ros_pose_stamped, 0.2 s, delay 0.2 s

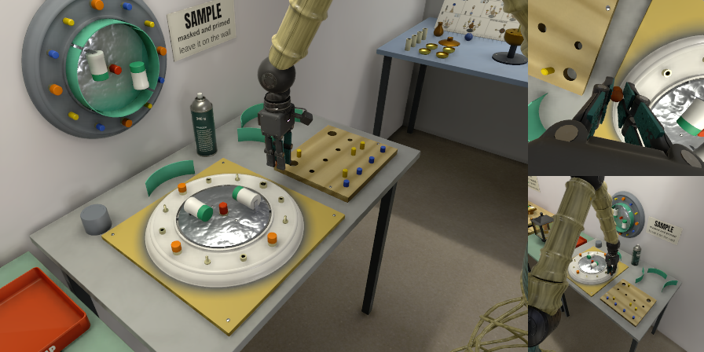R 640 -410 81, -2 1 -100, 43 90 0, 18. Base. Camera 577 494 691, 9 -80 -59, -100 -9 -3
pose: {position: {x: 0.6404, y: -0.4098, z: 0.0811}, orientation: {x: -0.222, y: -0.975, z: -0.001, w: 0.008}}
gripper: {position: 0.0182}
base: {forward: 0.0000, left: 0.0000, turn_left: 0.000}

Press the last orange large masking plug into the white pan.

pose: {position: {x: 0.6791, y: -0.3653, z: 0.0714}, orientation: {x: -0.222, y: -0.975, z: -0.001, w: 0.005}}
gripper: {position: 0.0004}
base: {forward: 0.0001, left: 0.0000, turn_left: 0.000}
